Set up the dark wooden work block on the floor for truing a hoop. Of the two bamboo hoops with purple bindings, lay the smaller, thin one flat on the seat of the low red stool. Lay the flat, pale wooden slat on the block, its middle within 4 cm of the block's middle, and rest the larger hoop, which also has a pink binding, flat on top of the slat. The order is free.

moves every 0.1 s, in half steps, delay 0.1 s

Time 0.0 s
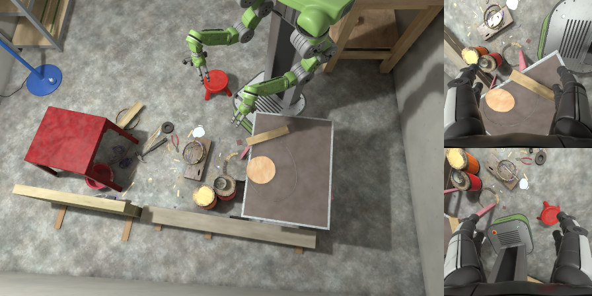C570 R448862494496599489455508589126t518426647i518574647m482574647r482426647e511831535 L509879431487599500570509571126t518574647i518426647m482426647r482574647e585831466

hold
R488498493 L488494493
R467498481e469488483 L465488482e486502493
R445500469 L443480471e441496469
R428500457 L426474461e420492458
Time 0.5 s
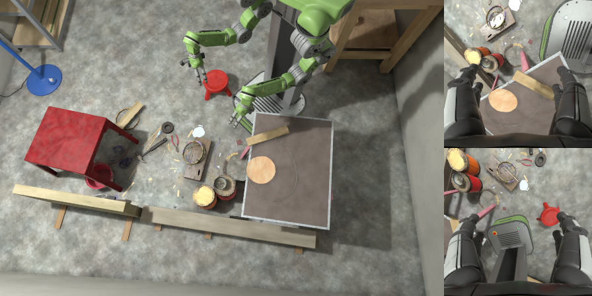C570 R444862492497599489455508589126t518426647i518574647m482574647r482426647e508830534 L506878429487599500570509571126t518574647i518426647m482426647r482574647e581831464

R424500455 L422472460
R430498459 L430474463
R453496472 L453480474
L482490491
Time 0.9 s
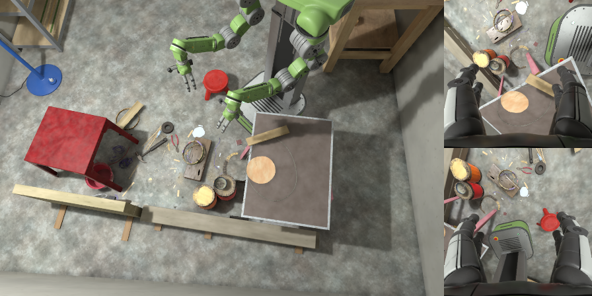C570 R427862482497599489454508589126t518426647i518574647m482574647r482426647e493829525 L488872420488599501570508571126t518574647i518426647m482426647r482574647e564829455

R500496500 L500496500
hold
hold
hold
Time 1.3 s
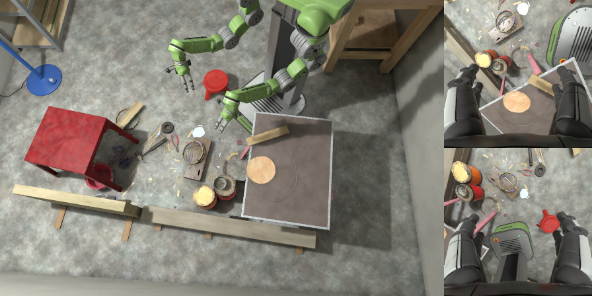C570 R426862481496599489455508589126t518426647i518574647m482574647r482426647e490828524 L487871420487599500570509571126t518574647i518426647m482426647r482574647e561828454

hold
L502498496
L499492486498498502500
L497486470494494502500
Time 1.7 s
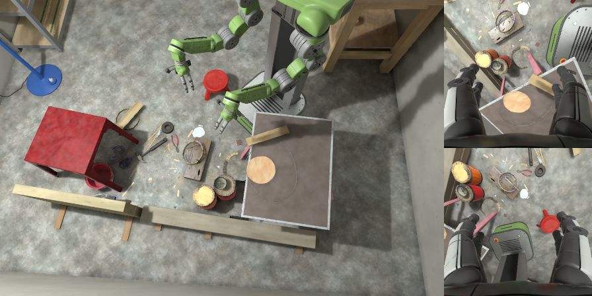C570 R426862481496599489455508589126t518426647i518574647m482574647r482426647e490828524 L487871419487599500570509571126t518574647i518426647m482426647r482574647e561828454

L494480452492492502500
L493472436490490502500
Re500498500 L494464420488486505500e473498471
Re500496500 L500456404486482505500e470500463
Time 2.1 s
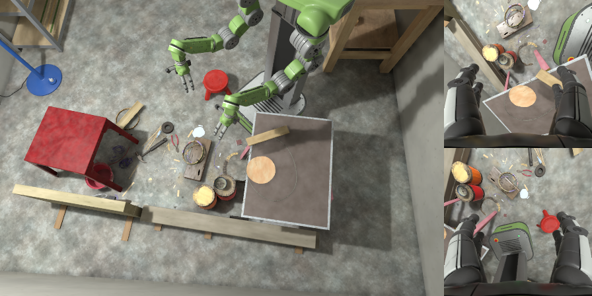C570 R426862481496599489455508589126t518426647i518574647m482574647r482426647e490828524 L485866407486599493565515575126t518574647i518426647m482426647r482574647e558827450

L505446390484480505500
L514436377480478503500
L526426363478476503500
L539416354478474503500
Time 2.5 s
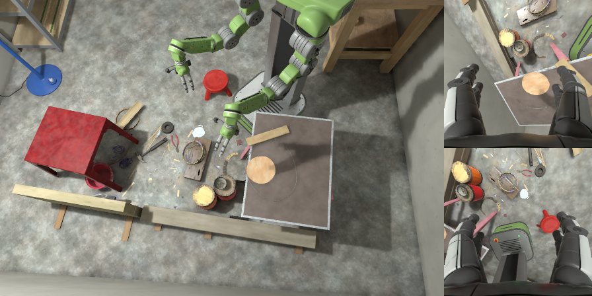C570 R426862481496599489454508589126t518426647i518574647m482574647r482426647e491828524 L487854381485597479552526581126t518574647i518426647m482426647r482574647e551824441

L555404347476470501500
L573392345474468501500
L593380346472466499500
L611374351474466499500
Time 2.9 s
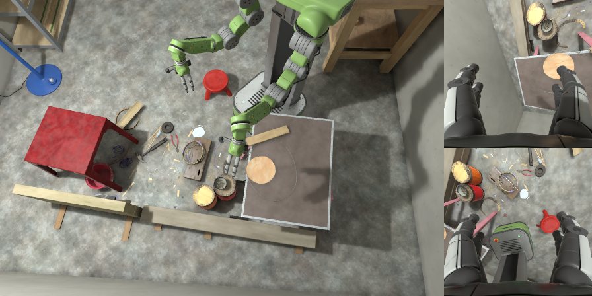C570 R426862481496599489455508589126t518426647i518574647m482574647r482426647e491828524 L497836351489592463536538585126t518574647i518426647m482426647r482574647e547815426

L626370360476464499500
L634372374478464499500
L639374388482466503500
L640380402486468507500
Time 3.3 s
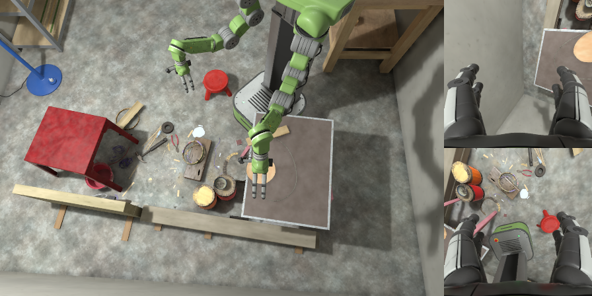C570 R426862481496599489455508589126t518426647i518574647m482574647r482426647e491828524 L527805316503584447511553584126t518574647i518426647m482426647r482574647e550799409

L638388416488472509500
L635394428490474510500
L631398442493476512500
L628400456495478514500
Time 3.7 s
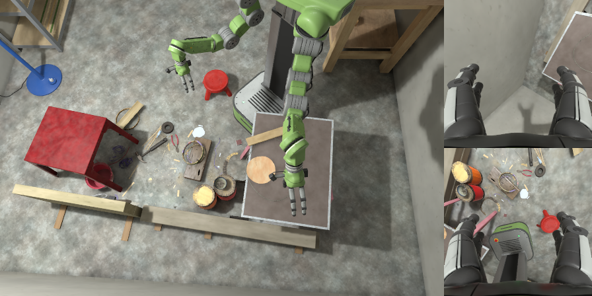C570 R426862481496599489455508589126t518426647i518574647m482574647r482426647e491828524 L556782297509582443489558581126t518574647i518426647m482426647r482574647e562780394

L627402468493480514500
L623406480493482512500
L618410491493482512500
L610412501495484512500e564482445
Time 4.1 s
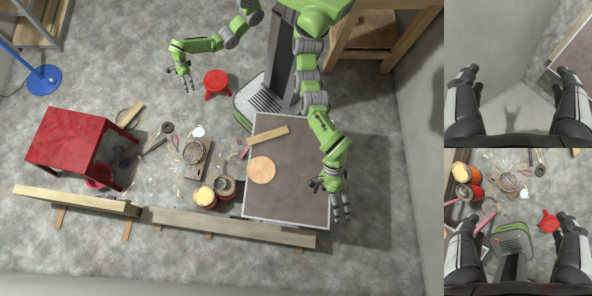C570 R426862481496599489455508589126t518426647i518574647m482574647r482426647e491828524 L584761290509581442471558576126t518574647i518426647m482426647r482574647e576760388

L599420510494486510500
L601424515492484508500
L587432520494486508500
L567444521496490506500
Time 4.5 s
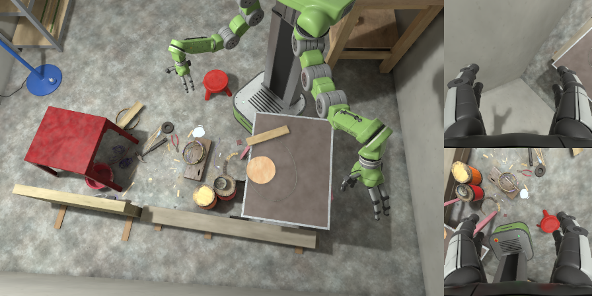C570 R426862481496599489455508589126t518426647i518574647m482574647r482426647e491828524 L605745291509579440458558570126t518574647i518426647m482426647r482574647e589752382

L553452520496492504500
L539466516496494504500
L529476513496496504500
L516484509498496502500
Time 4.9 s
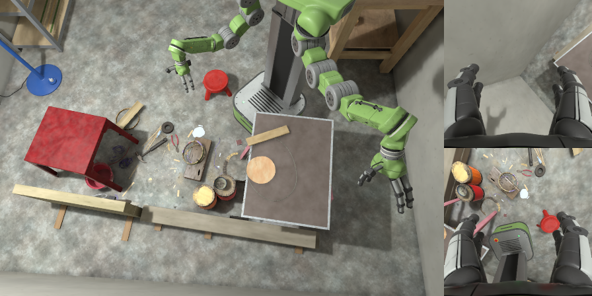C570 R426862481496599489455508589126t518426647i518574647m482574647r482426647e491828524 L615737294510579439453558567126t518574647i518426647m482426647r482574647e596742385

L508492508
hold
hold
hold
hold
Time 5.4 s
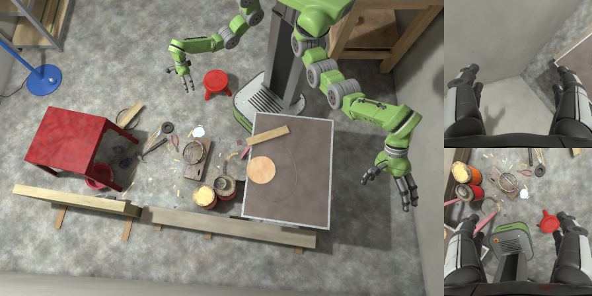C570 R426862481496599489455508589126t518426647i518574647m482574647r482426647e491828524 L617735295510578439451558566126t518574647i518426647m482426647r482574647e598741385

hold
L500496506
hold
L498496506
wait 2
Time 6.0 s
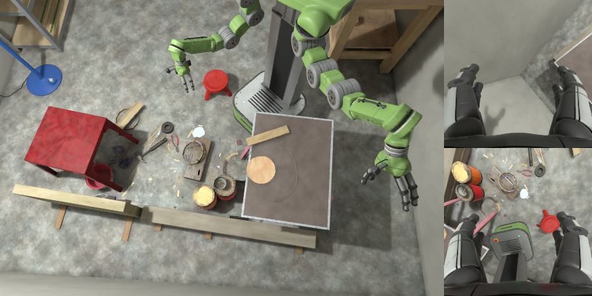C570 R426862481496599489455508589126t518426647i518574647m482574647r482426647e491828524 L617735295510578439451558565126t518574647i518426647m482426647r482574647e597741386

hold
R498502504502502502500
R494506508504504504500
R491510514508508506500
R487516521514512509500
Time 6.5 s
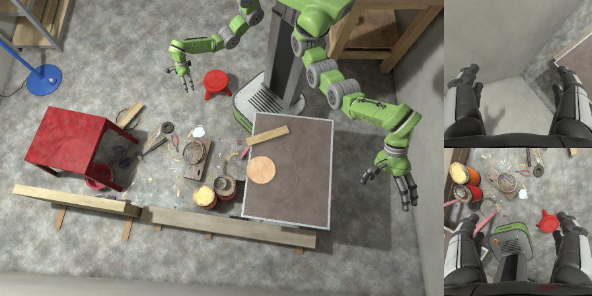C570 R426863482495599491456506589126t518426647i518574647m482574647r482426647e491828524 L617735295510578439451558566126t518574647i518426647m482426647r482574647e597741386

R483518525519514513500
R477520531521516519500
R472520535523520523500
R468516538527522529500
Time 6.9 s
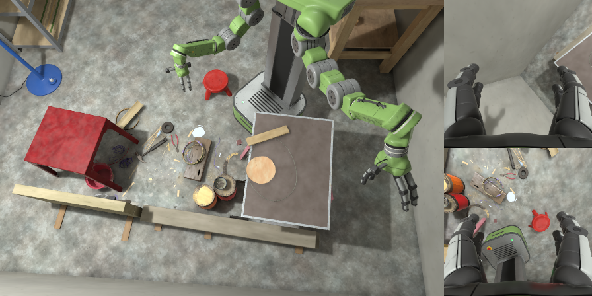C570 R421867487485599505466490593126t518426647i518574647m482574647r482426647e492830524 L617735295510578439451558566126t518574647i518426647m482426647r482574647e597741386

R464510540528522535500
R460504540528520541500e518512501
R458494536528518549500e518510501
R455482528529514557500e520512501
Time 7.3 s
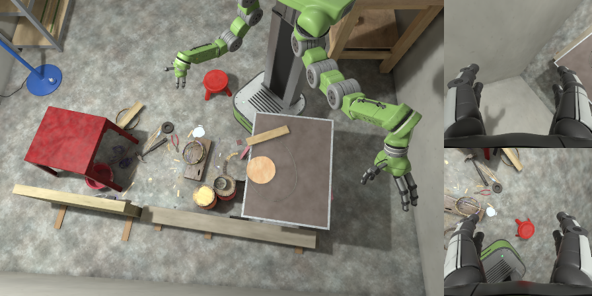C570 R413869496465589528487465593126t518426647i518574647m482574647r482426647e495833523 L617735295510578439451558566126t518574647i518426647m482426647r482574647e597741386

R455470516525510563500
R458458500521502569500
R463446480517492571500
R470436455511480576500
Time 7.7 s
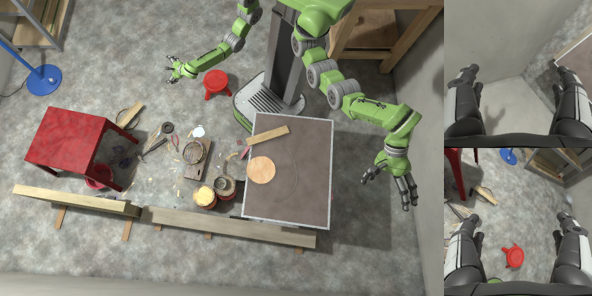C570 R402862500434558547514448584126t518426647i518574647m482574647r482426647e499836524 L617735295510578439451558566126t518574647i518426647m482426647r482574647e597741386

R481432427507468576500
R497432396503454572500e523512513
R516436365501440566500e521508513
R537452342501428556500e519508513
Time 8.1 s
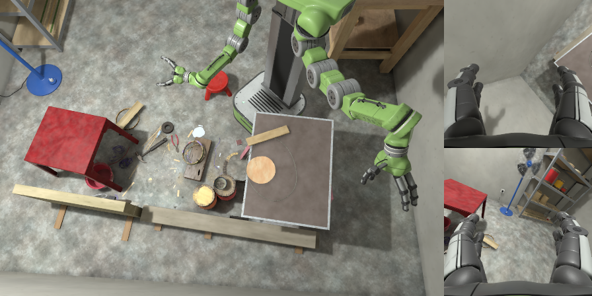C570 R397846484406511531523454586126t518426647i518574647m482574647r482426647e503840525 L617735295510578439451558566126t518574647i518426647m482426647r482574647e597741386

R554472329502420542500e515508511
R568492329505416528500e510506508
R577510334511418514500e504504502
R581526346514422503500e500500496
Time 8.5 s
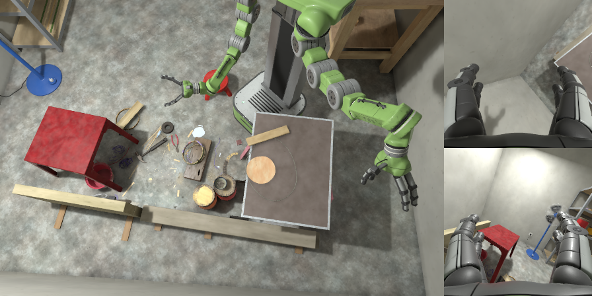C570 R405838451403481484494456590126t518426647i518574647m482574647r482426647e506841526 L617735295510578439451558566126t518574647i518426647m482426647r482574647e597741386

R580538364518428495500e496498492
R575548384519434487500e493496488
R568554405519440479500e491496486
R559556425521446471500e489496486
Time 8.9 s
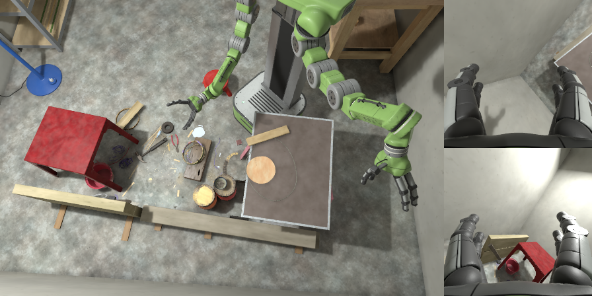C570 R424846414429487431445448565126t518426647i518574647m482574647r482426647e505841524 L617735295510578439451558566126t518574647i518426647m482426647r482574647e597741385

R550554446520454465500e487494485
R540550464520462459500e485492485
R525554485522472453500
R516546499522480449500
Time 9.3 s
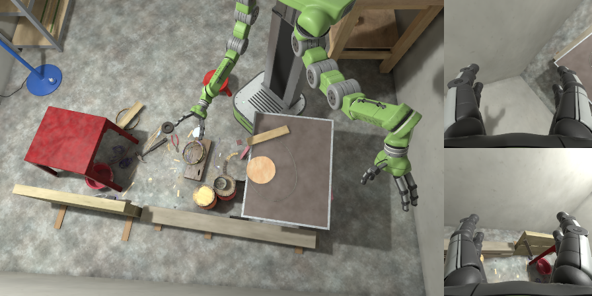C570 R436860400456513411416459535126t518426647i518574647m482574647r482426647e503839521 L617735295510578439451558566126t518574647i518426647m482426647r482574647e597741385

R509544512524488449500e481488487
R499538522524496451500e481494487
R493534528524502453500e481494489
R492532534524506457500e481490489
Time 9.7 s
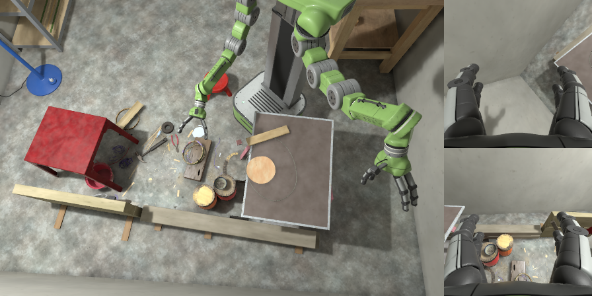C570 R439869401473537411404485523126t518426647i518574647m482574647r482426647e499837519 L617735295510578439451558566126t518574647i518426647m482426647r482574647e597741386

R490532541526510461500e484490491
R490526543526512465500e486492491
R488520543525514469500e486494493
R488518543523516473500
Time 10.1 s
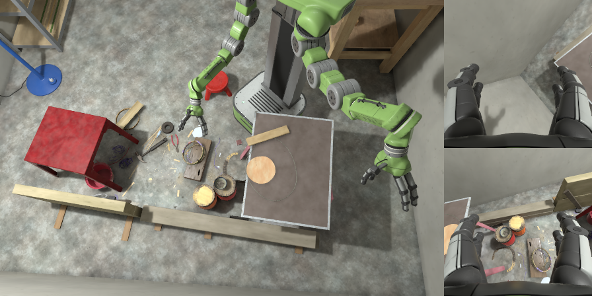C570 R437878410485561422405514529126t518426647i518574647m482574647r482426647e496836518 L617735295510578439451558566126t518574647i518426647m482426647r482574647e597741386

R488514543521516477500
R490512539519514481500
R489510533515512485500
R491508528513510487500e492498494
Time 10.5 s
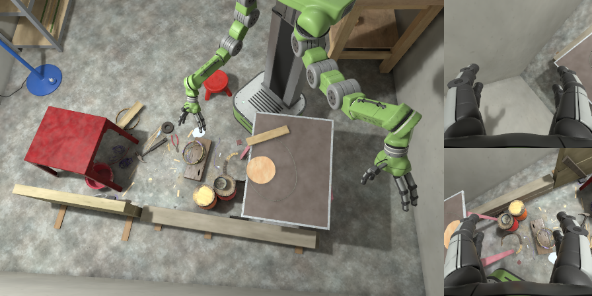C570 R435882419489575434413525543126t518426647i518574647m482574647r482426647e494834517 L617735295510578439451558566126t518574647i518426647m482426647r482574647e597741386

R493504522510508492500e494502496 Le502506494
R497502516506506494500
R498500510504502496500
hold
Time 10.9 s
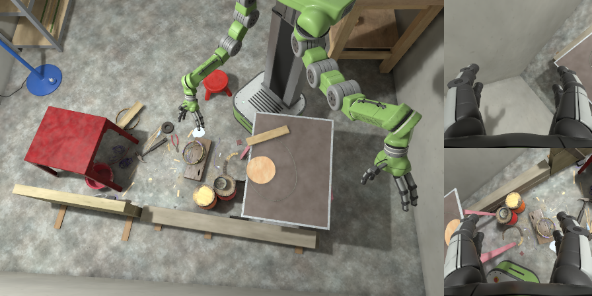C570 R433883423490580440418527550126t518426647i518574647m482574647r482426647e493834517 L617735295510578439451558566126t518574647i518426647m482426647r482574647e598741385

hold
hold
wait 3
R500496504
hold
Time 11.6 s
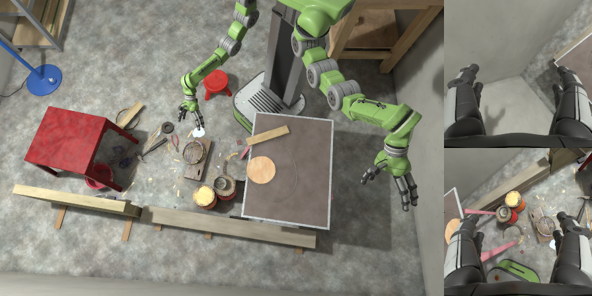C570 R433884424491581441418528551126t518426647i518574647m482574647r482426647e493834516 L617735295510578439451558566126t518574647i518426647m482426647r482574647e598742385

hold
R498502500
R490514492t500506500i500494500m500494500r500506500
R481526485500502502500t500512500i500488500m500488500r500512500
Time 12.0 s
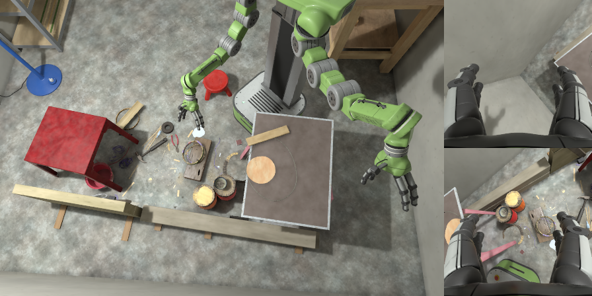C570 R433883424491580441418528551126t518426647i518574647m482574647r482426647e493834516 L617735295510578439451558566126t518574647i518426647m482426647r482574647e598742385

R475534481t500511500i500489500m500489500r500511500 L500498504
R475532481t500509500i500489500m500489500r500511500
R483518489t500506500i500489500m500489500r500511500
R496506498t500505500i500489500m500489500r500511500
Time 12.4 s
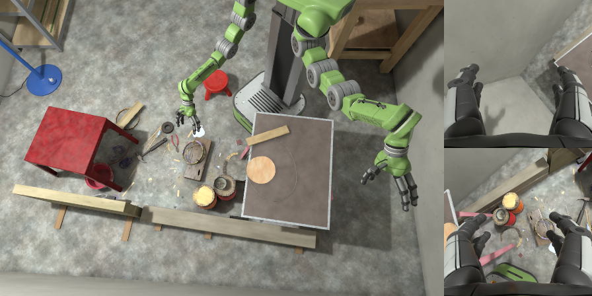C570 R428891420490581442419527551104t518440647i518559647m482560647r482441647e488833512 L617735295510578439451558566126t518574647i518426647m482426647r482574647e598742385

Rt500505500i500489500m500489500r500511500
R502498502t500507500i500489500m500489500r500511500
Rt500508500i500489500m500489500r500511500
Rt500508500i500489500m500489500r500511500
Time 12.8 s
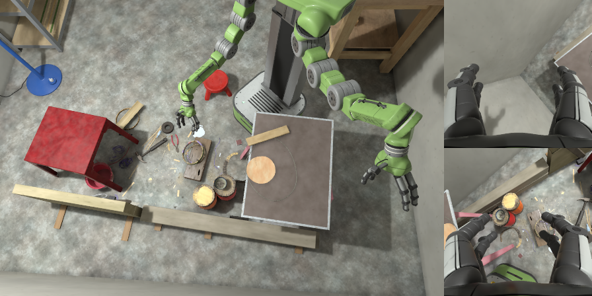C570 R428891419490580442419527551083t518447647i518546647m482546647r482454647e488833511 L617735295510578439451558565126t518574647i518426647m482426647r482574647e598742385

R500504502t500508500i500489500m500489500r500511500 L498504504
R500516502t500509500i500488500m500488500r500512500e498520498 L500516504e498518500
R500532502t500509500i500488500m500488500r500512500e498538498 L500530504e498532500
R500544502t500510500i500489500m500489500r500511500e498546498 L500544504e500546500
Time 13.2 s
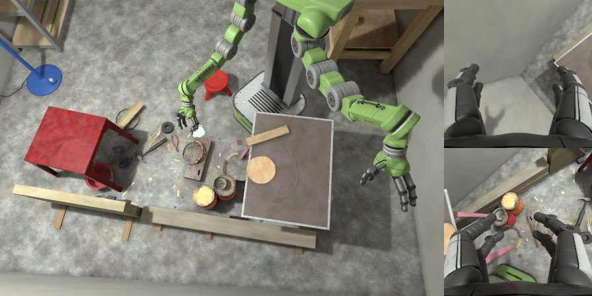C570 R428894419490581442419527551059t518458647i518533647m482533647r482467647e488834511 L617738295510578439451558566126t518574647i518426647m482426647r482574647e598744385

R498552502t500512500i500494500m500494500r500506500e498544498 L498550504e500556498
R498552502t500512500i500496500m500496500r500504500e498546498 L500552504e500556498
R500546502t500504499i500494498m500494498r500506498e498546498 L500546504e500548500
R502542502t500512496i500480493m500480493r500520493e500544498 L500542504e500544500
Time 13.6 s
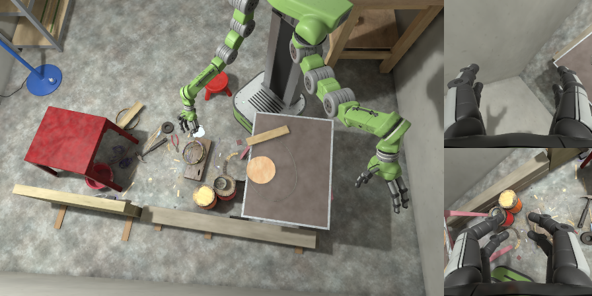C570 R427904419490581442419527551039t518470647i518525647m482525647r482475647e487845511 L617748295510578439451558565126t518574647i518426647m482426647r482574647e598755385

R502540502t500503500i500501500m500501500r500499500e500542498 L500538506e498542500
R500538502t500506499i500496499m500496499r500504499e498542498 L500536506e498538500
R500530502t500498502i500510503m500510503r500490503e498540500 L500528504e498528502
R500514502t500499501e500526500 L500514502e498514502
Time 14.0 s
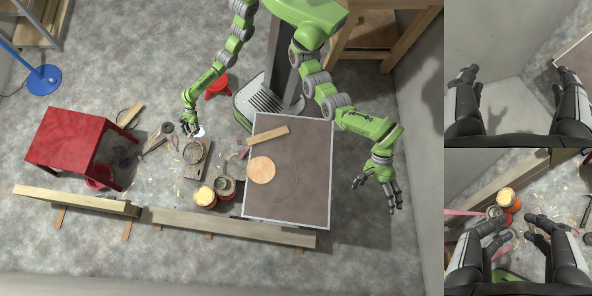C570 R428914419490581442419527551024t518477646i518518645m482518645r482482645e487854511 L617758295510578439451558566126t518574647i518426647m482426647r482574647e598764385

L500502504
R500498502i500503501m500503501r500497501
hold
hold
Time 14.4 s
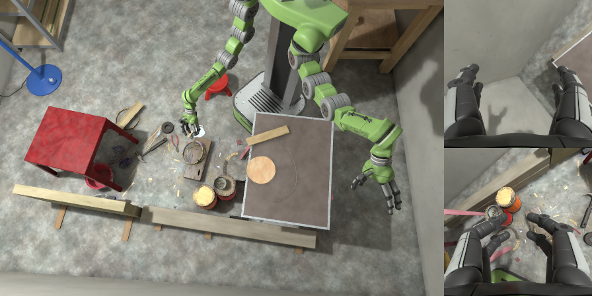C570 R428915419490580442419527551031t518476647i518523647m482523647r482477647e488857511 L617759295510578439451558566126t518574647i518426647m482426647r482574647e598766385

hold
R500502502 L500500504
R500506502e498506498 L500504504e500508500
R500512502e498514498 L500512504e498516500
R500520502e498522498 L500520504e498522500
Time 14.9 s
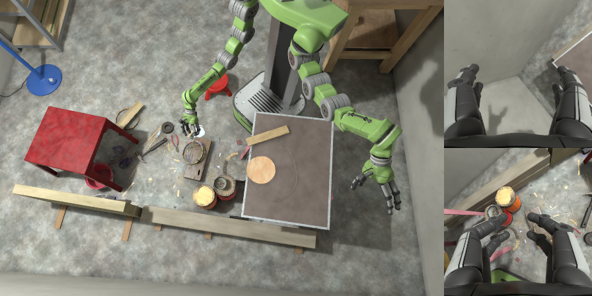C570 R428917419490581442419527551032t518476647i518524647m482524647r482476647e488858511 L617760295510578439451558565126t518574647i518426647m482426647r482574647e598766385

R500526502e498528498 L498526504e498528500
R500532502e498534498 L498530504e500534500
R500538502e498536498 L500536504e500540498
R500544500e498536498 L500542504e500546498
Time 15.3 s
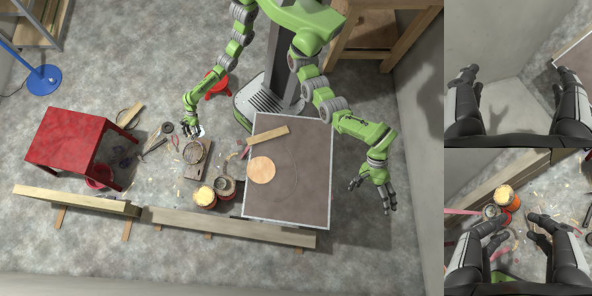C570 R428923420490581442419527551032t518476647i518524647m482524647r482476647e488864511 L617767295510578439451558565126t518574647i518426647m482426647r482574647e598773385

R500546500e498538498 L500546504e500550498
R500542502e498540498 L500544504e500546498
R500538502e500540500 L500538504e500540500
R500538502e500540498 L500536504e500540500
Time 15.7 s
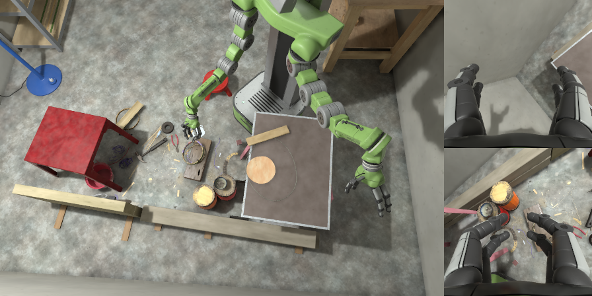C570 R428933419490581442419527551032t518476647i518524647m482524647r482476647e487872511 L617777295510578439451558565126t518574647i518426647m482426647r482574647e598783385

R500540502e498540498 L500536504e500540500
R500540502e498540498 L500538504e500540500
R500540502e500540498 L500540504e500542500
R500538502e500540500 L500538504e500540500
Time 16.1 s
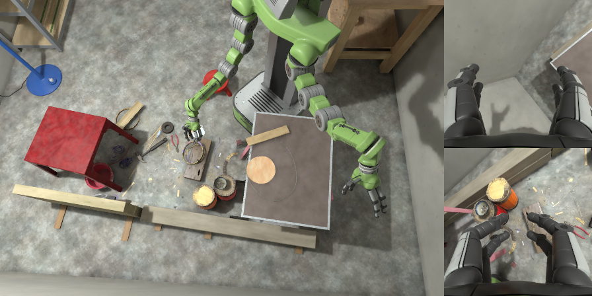C570 R428942419490581442419527551032t518476647i518524647m482524647r482476647e487881511 L617786295510578439451558565126t518574647i518426647m482426647r482574647e598792385

R500538502e500540498 L500538504e500540500
R500538502e500540498 L500536504e498538500
R500540502e498540498 L500538502e500542498
R500536502e500538498 L500534502e500538498
